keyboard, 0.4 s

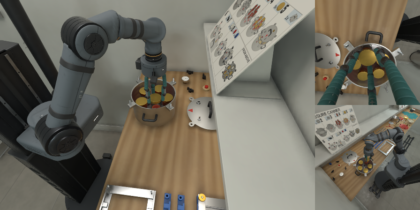R -33 541 582, -2 100 -1, -73 -2 -68, 58. Base. Camera 712, -3 72 70, 100 4 0

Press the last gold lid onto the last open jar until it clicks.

> d2 f27 w2 e1 x10
